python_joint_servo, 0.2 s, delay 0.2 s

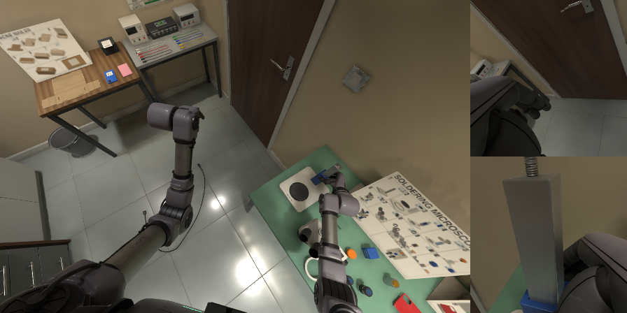R joints 6 14 76 10 -30 58, 576 -372 120, 46 44 -77, 70 -71 1, 33, tips 15 22 124, 23 70 125, 5 70 126, -13 69 122, -32 64 110. L joints 26 -2 108 -2 -96 -1, 565 262 351, 0 0 -100, -100 0 0, 96, tips 15 12 123, 26 -105 124, 5 -106 125, -16 -106 122, -40 -102 103. Torso joints 611. Base. Head 13 65. Camera 219 14 922, 40 9 -91, 23 -97 0
right.servo_j([0.109, 0.240, 1.326, 0.178, -0.529, 1.004])
right.gripper.move(0.033)
right.move_thumb(0.015, 0.022, 0.124)
right.move_index(0.023, 0.070, 0.125)
right.move_middle(0.005, 0.070, 0.126)
right.move_ring(-0.013, 0.069, 0.122)
right.move_little(-0.032, 0.064, 0.110)
left.servo_j([0.447, -0.032, 1.881, -0.031, -1.681, -0.010])
left.gripper.move(0.096)
left.move_thumb(0.015, 0.012, 0.123)
left.move_index(0.026, -0.105, 0.124)
left.move_middle(0.005, -0.106, 0.125)
left.move_ring(-0.016, -0.106, 0.122)
left.move_little(-0.040, -0.102, 0.103)
torso.move(0.611)
base.move(0.000, 0.000, 0.000)
head.move(0.227, 1.142)

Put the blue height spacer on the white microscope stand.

right.servo_j([0.110, 0.238, 1.323, 0.172, -0.527, 1.007])
right.gripper.move(0.038)
right.move_thumb(0.016, 0.019, 0.124)
right.move_index(0.023, 0.072, 0.125)
right.move_middle(0.005, 0.073, 0.126)
right.move_ring(-0.013, 0.072, 0.122)
right.move_little(-0.032, 0.066, 0.110)
left.servo_j([0.447, -0.031, 1.881, -0.030, -1.682, -0.010])
